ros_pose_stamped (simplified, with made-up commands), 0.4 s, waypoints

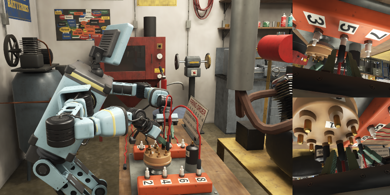R 441 -355 941, 61 36 -71, -51 86 0, 25. L 494 -237 920, 0 -72 -69, 100 0 0, 25. Base. Camera 270 -1486 1407, 9 97 -22, 100 -9 -1
right_pose: {position: {x: 0.4415, y: -0.3553, z: 0.9414}, orientation: {x: -0.243, y: 0.892, z: 0.100, w: 0.367}}
right_gripper: {position: 0.0254}
left_pose: {position: {x: 0.4937, y: -0.2368, z: 0.9204}, orientation: {x: 0.649, y: 0.651, z: -0.279, w: 0.277}}
left_gripper: {position: 0.0253}
base: {forward: 0.0000, left: 0.0000, turn_left: 0.000}

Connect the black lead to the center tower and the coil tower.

right_pose: {position: {x: 0.4389, y: -0.3562, z: 0.9441}, orientation: {x: -0.243, y: 0.893, z: 0.101, w: 0.365}}
left_pose: {position: {x: 0.4945, y: -0.2327, z: 0.9225}, orientation: {x: 0.649, y: 0.652, z: -0.278, w: 0.277}}
base: {forward: 0.0000, left: -0.0001, turn_left: 0.000}
